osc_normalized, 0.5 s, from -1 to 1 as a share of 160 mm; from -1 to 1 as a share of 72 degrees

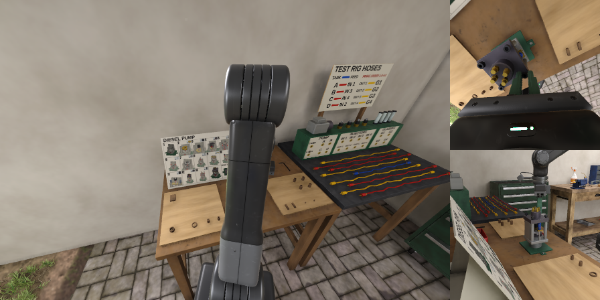R 472 -80 164, 0 0 -100, -7 -100 0, 12. Base. Camera -81 11 700, 83 11 -55, 13 -99 0

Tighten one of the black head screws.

[-0.001, 0.002, 0.000, 0.002, -0.003, -0.831, 1.00, 0.000, 0.000, 0.000]
